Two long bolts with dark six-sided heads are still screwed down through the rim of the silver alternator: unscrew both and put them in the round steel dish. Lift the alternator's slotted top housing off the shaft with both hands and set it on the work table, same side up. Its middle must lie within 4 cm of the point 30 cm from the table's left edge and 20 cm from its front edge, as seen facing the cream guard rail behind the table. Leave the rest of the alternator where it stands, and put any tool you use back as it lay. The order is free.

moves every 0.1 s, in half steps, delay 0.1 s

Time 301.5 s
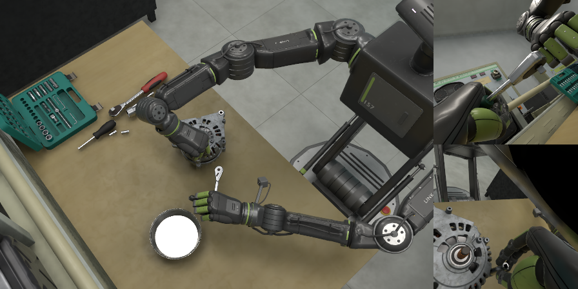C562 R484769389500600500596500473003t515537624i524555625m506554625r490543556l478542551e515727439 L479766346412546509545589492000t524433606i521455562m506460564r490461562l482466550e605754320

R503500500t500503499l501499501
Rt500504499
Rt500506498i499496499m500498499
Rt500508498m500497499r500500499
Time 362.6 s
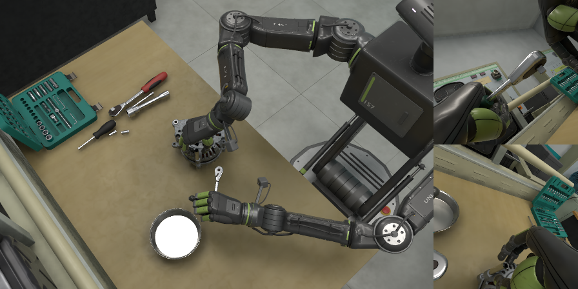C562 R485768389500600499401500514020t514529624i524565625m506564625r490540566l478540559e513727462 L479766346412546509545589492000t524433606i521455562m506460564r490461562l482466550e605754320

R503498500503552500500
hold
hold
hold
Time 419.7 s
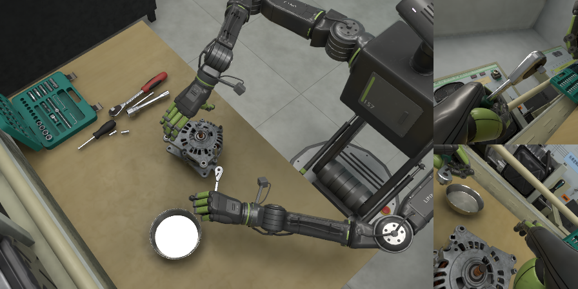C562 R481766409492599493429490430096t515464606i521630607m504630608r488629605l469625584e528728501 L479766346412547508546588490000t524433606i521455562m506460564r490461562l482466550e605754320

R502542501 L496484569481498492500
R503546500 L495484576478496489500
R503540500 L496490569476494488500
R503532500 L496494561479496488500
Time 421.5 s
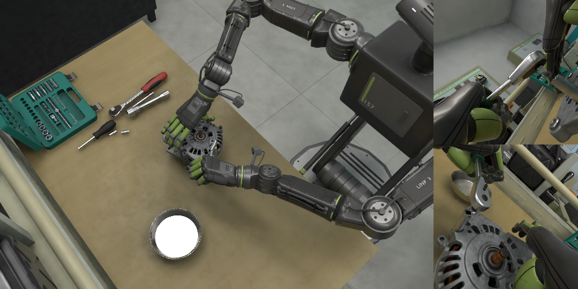C562 R481781409493599493429490430096t517465609i524625611m503627611r484626608l463626582e528731502 L477766367417556493556579474000t524433606i521455562m506460564r490461562l482466550e596744327

Rt503508506i503498502m498498502r497495503
Rt503511508i502498502m499498502r497495503l499501499
Rt503508506i501498502m500498502r497495503
Rt503511507m500498502r497495502
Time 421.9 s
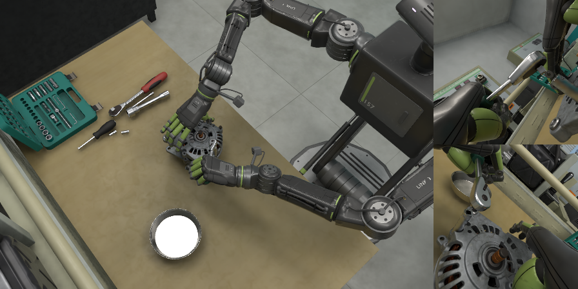C562 R481780410492599493429489430096t518469613i527623613m500626613r481623610l461626582e528731502 L477766367417556493555579474000t524433606i521455562m506460564r490461562l482466550e596744327

Rt502512507i500498502r498495502
Rt500512506m501498502l500499501
Rt505503502i496498501m500504498r497505497
Rt503500500i496498501m502502500r500505497l500499502
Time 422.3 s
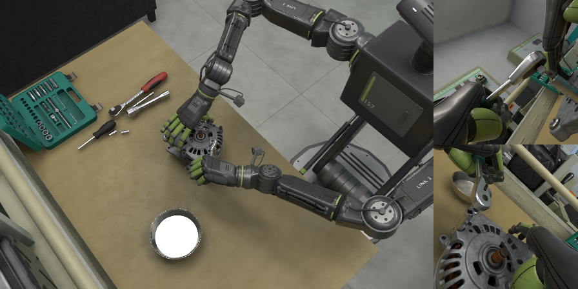C562 R482780410492599493430489430096t518471615i526621615m501625614r479623610l461625582e528731502 L477766367417556493556579474000t524433606i521455562m506460564r490461562l482466550e596744327

Rt502498499m502502500r501505497l501498503
Rt500499499i499498502m501501501r503505497l501498502
Rm499502500r502502499l500500499
Rr500501500l500500499
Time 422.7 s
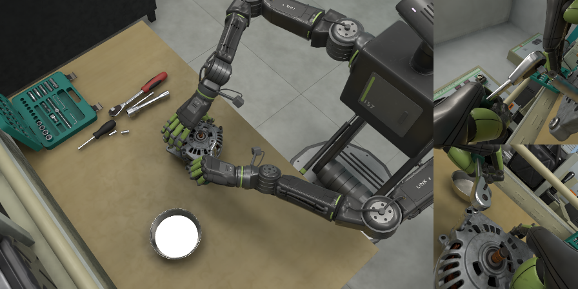C562 R481781410493599493429490430096t518469613i523619617m502628614r481629606l462623584e528731502 L477766367417556493556579474000t524433606i521455562m506460564r490461562l482466550e596744327

Rt503500500m499502499l500500501
Rt504500500m500502499
Ri499499501r499501500l500499501
Rl499501498
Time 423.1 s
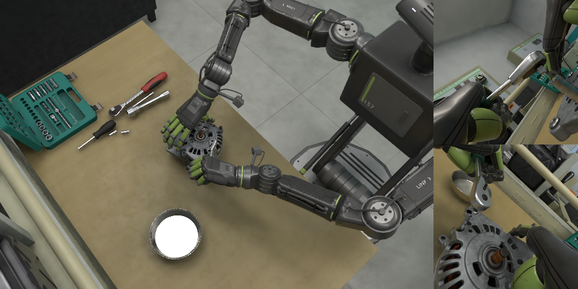C562 R481781410493599493429490430096t520468613i523618617m501631613r480629607l462623585e528731502 L477766367417556493556579474000t524433606i521455562m506460564r490461562l482466550e596744327

Rt503501501m500501500l500501498
Rt503502501i499500500r500501500l500501498
Ri500502499m500501500
R501498498498500499500t498503502i500506497m500502500r500502499l498503496
R503502500491500492500t495503502i501506497l498503496
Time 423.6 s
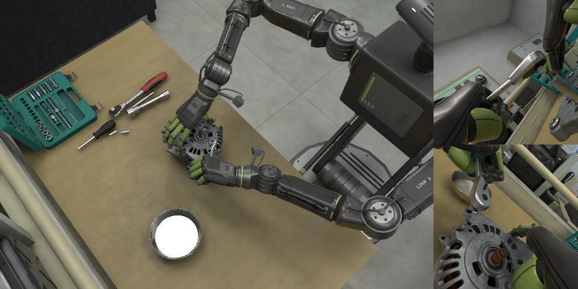C562 R481781410493599493429490430096t520468613i523620617m501632613r479631607l463622588e528731502 L477766367417556493556579474000t524433606i521455562m506460564r490461562l482466550e596744327

R503504500485498487500i501505497l499503495
R503504500489498491500t496502501i501503498
R501500498495500496500
Rt498501501
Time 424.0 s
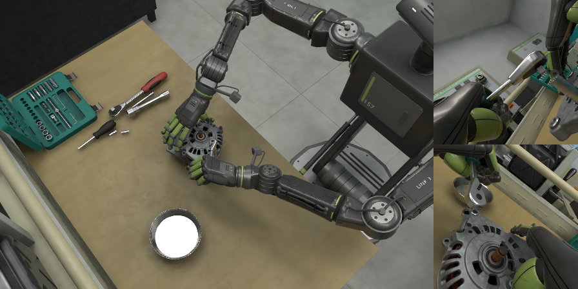C562 R482781409500599486429490430096t515470614i524626613m501634613r479632606l462623585e529731503 L477766367417556493556579474000t524433606i521455562m506460564r490461562l482466550e596744327

Rt499502501l499503496
R503498500500500500500t498504502
Rt496505503l499502497
Rt498504503l500499500
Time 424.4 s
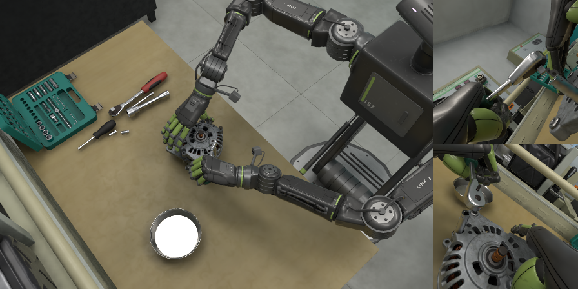C562 R482781409501599486429491430096t514470614i524627613m501634613r479633606l461626582e529731503 L477766367417556493556579474000t524433606i521455562m506460564r490461562l482466550e596744327

Rt499503502l500498502
Rt499503502r500499501l500498502
Rt507500500i499494504m503493506r506496505
Rt511501501i498488507m502485507r507490507
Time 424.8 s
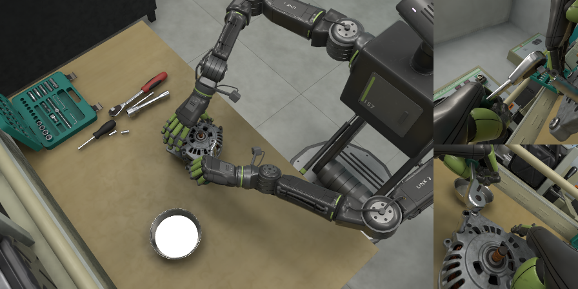C562 R482781410501599486429491430096t513472616i524625614m502632614r481632606l461624584e529731503 L477766367417556493556579474000t524433606i521455562m506460564r490461562l482466550e596744327

Rt514510506i499485508m501485507r505486508
Rt512517508i500485506m499484505r500485508
Rt505517508i504485507m498486505r496485507
Rt492515506i506484505m497484503r492484506
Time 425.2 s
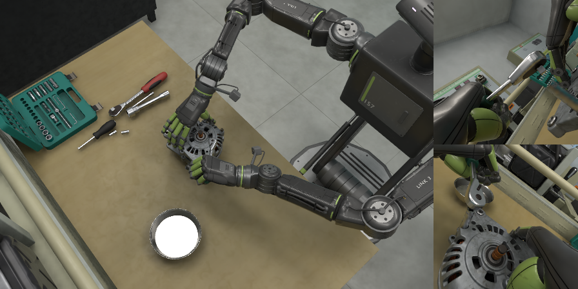C562 R482781410501599485430490430096t526473617i523613621m502617622r484621614l461623584e530731504 L477766368417556493555579473000t524433606i521455562m506460564r490461562l482466550e596744327

Ri507484505m497484503r493484506
R500502497i506483504m498484503r493483505
Ri504483504m501484503r494483505
Rr496484504
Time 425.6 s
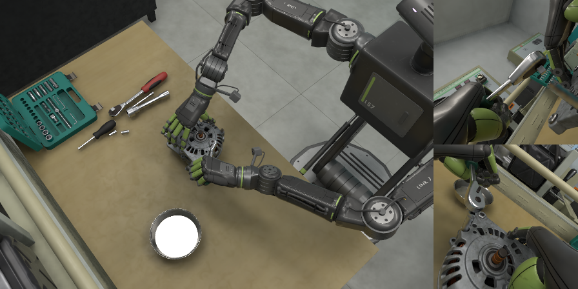C562 R482780409500599485430489430096t521470614i528606623m498611623r477615616l461623584e529731503 L477766367417556493556579474000t524433606i521455562m506460564r490461562l482466550e596744327

R503504503t496520509
hold
hold
L493498502505508504500
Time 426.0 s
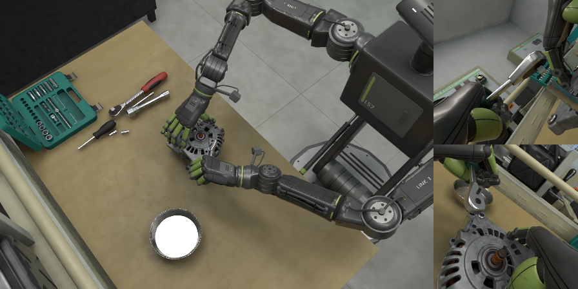C562 R482780409500599485429489430096t521469614i528606623m498610623r477614616l461623584e529731503 L477766367417556493556579474000t524433606i521455562m506460564r490461562l482466550e596744327

R503504503 L485500506508516506500
L486502507508516506500
L491500505508514506500
L491500505506512505500e499544530
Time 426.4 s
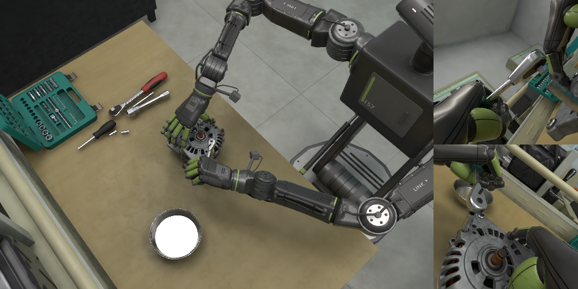C562 R482780409500599485429490430096t521469615i528606623m498610623r477613616l461623584e529731503 L474766369415552505549583472000t524433606i521455562m506460564r490461562l482466550e596754331

L490504500506508502500e497524526
L492502504506508502500e490500518
L492504506505510504500e484480513
L494502508505512504500e481466510
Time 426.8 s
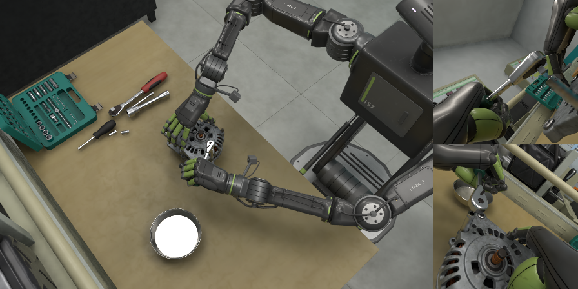C562 R482780409500599485429490430096t521469615i528606623m498610624r477613616l461623584e529731503 L471768370414550513545585472000t524433606i521455562m506460564r490461562l482466550e595755335

L495502506506510502500
L496502502504506501500
hold
L503498500500502500500
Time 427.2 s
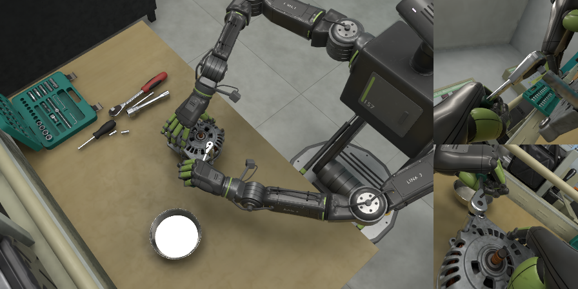C562 R482780409500599485429490430096t521469614i528606623m498610624r477613616l461623584e529731503 L470769371414548519543586472000t524433606i521455562m506460564r490461562l482466550e592751337

hold
L503496500
hold
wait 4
L504498501
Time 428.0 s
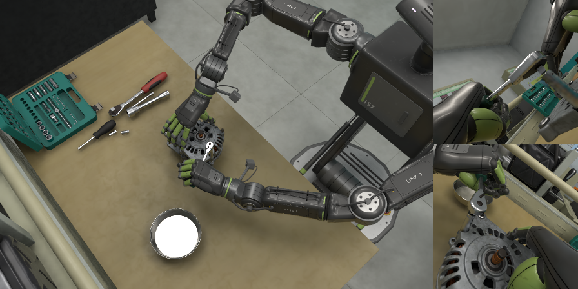C562 R482780409500599485429490430096t521469615i528606623m498610624r477613616l461623584e529731503 L470769371414548519542586472000t524433606i521455562m506460564r490461562l482466550e592750337

L506500499500500497500
L504500498
L503498500
hold
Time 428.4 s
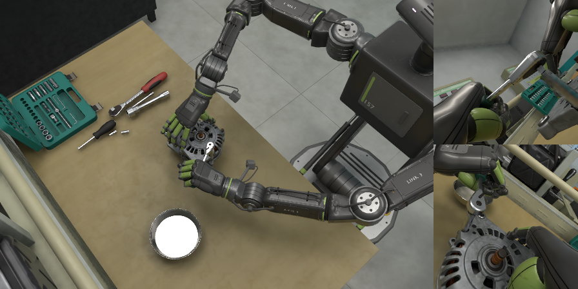C562 R482780409500599485429490430096t521469615i528606623m498610624r477613616l461623584e529731503 L470769371415549519543586472000t524433606i521455562m506460564r490461562l482466550e592750337

L502498504
L500500503
L500500503504500501500
L502500501507500504500
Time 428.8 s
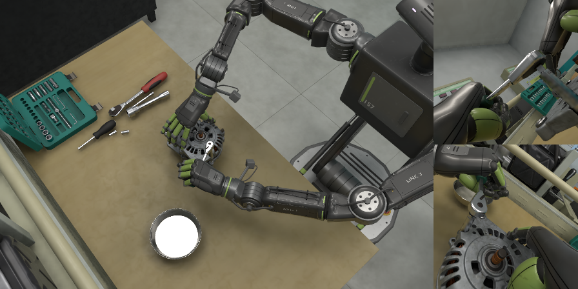C562 R482780409500599485429490430096t521469615i528606623m498610624r477613616l461623584e529731503 L470770372415549520543586473000t524433606i521455562m506460564r490461562l482466550e592751338

L503502503511500506500
L503502503512500507500
L504502501513500506500
L503502500512500504500
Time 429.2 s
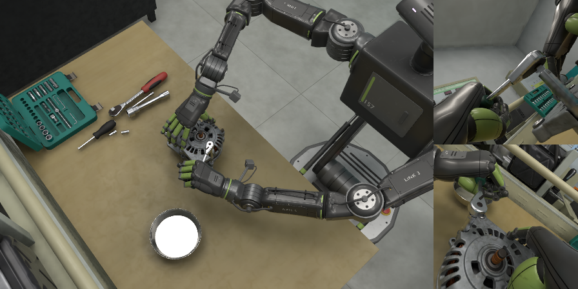C562 R482780409500599485429490430096t521469615i528606623m498610624r477613616l461623584e529731503 L470770372413543524539590481000t524433606i521455562m506460564r490461562l482466550e592753341

L501502498511500506500
L502502501509500505500
L503502500505498504500
hold
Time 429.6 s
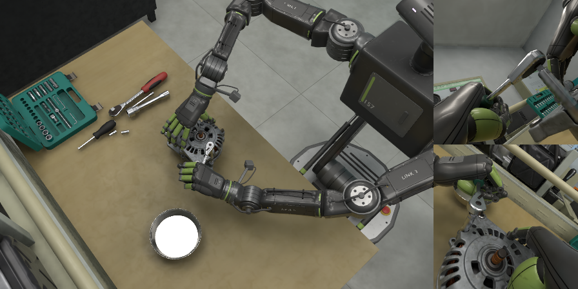C562 R482780409500599485429490430096t522469615i528606623m498610624r477613616l461623584e529731503 L469771372412539526537592487000t524433606i521455562m506460564r490461562l482466550e591755343

L503498500500500500500
hold
L503498500499500502500
hold
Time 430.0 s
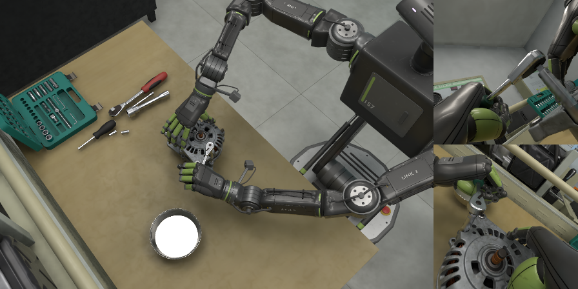C562 R482780409500599485429490430096t521469615i528606623m498610624r477613616l461623584e529731503 L469771372412539526537592487000t524433606i521455562m506460564r490461561l482466549e591755344

hold
L504500498499496502500
L505502497
L503504500496502502500
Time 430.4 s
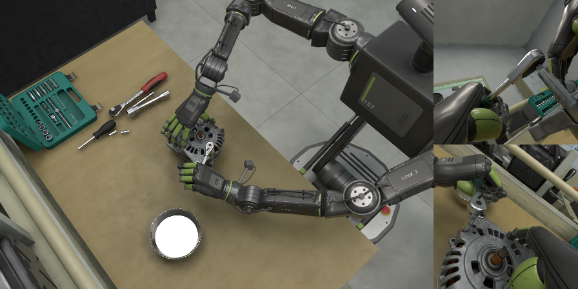C562 R482780409500599485429490430096t522469615i528606623m498610624r477613616l461623584e529731503 L470772372411539525537592488000t524433606i521455562m506460564r490461562l482466549e592756343

L497502503495508503500
L500502503495504503500i499504501r500501496
L504502498493498502500i499505499r500502494
Lr500501494
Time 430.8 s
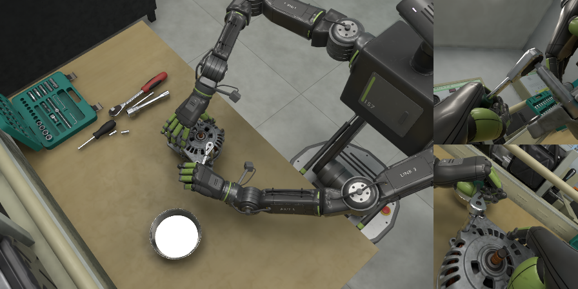C562 R482780409500599485429490430096t522469615i528606623m498610624r476613616l461623584e529731503 L470772372412539527536592485000t524433606i521455562m506460564r490463561l483467549e591755344

Lr499500493
L503502500r499498494
Lr498497496
hold
L503500500496498505500
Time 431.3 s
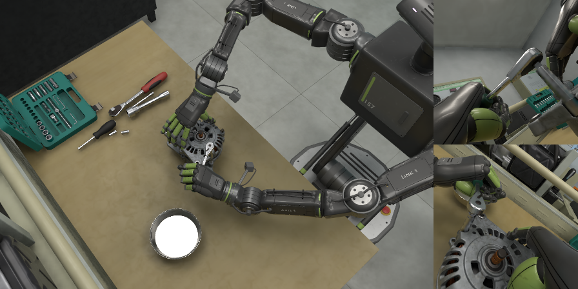C562 R482780409500599485429490430096t522469615i528606623m498610624r476613616l461623584e529731503 L470772372412539526536592485000t524433606i521455562m506460564r490464557l483467549e591755344

L503496500496498507500
L503492500497498510500
L503488500499500514500
L506486499499500517500
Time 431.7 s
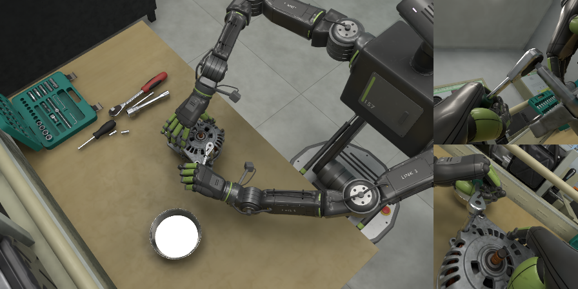C562 R482780409500599485429490430096t522469615i528606623m498610624r476613616l461623584e529731503 L470771372410536525533593485000t524433606i521455562m506460564r490464557l482466549e591755345

hold
L507496498
hold
L507500498497500497500
